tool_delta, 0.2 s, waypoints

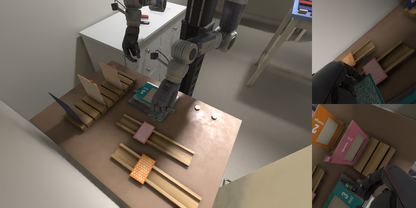R -88 410 585, 44 51 -74, -67 73 11, 16, tips 15 32 124, 24 62 125, 6 62 125, -10 40 66, -21 39 59. L 22 486 346, 0 100 -1, 55 1 83, 57, tips 16 2 125, 14 -95 126, 6 -44 68, -10 -41 61, -21 -40 55. Base. Camera 571, 1 79 61, 100 -1 0

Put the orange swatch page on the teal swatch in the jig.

R550518471497484464499t499500500i500500500m500500500l500500500 L547541495500501501486t499494501i500506501m500500500r500500500l500500501 B501499500
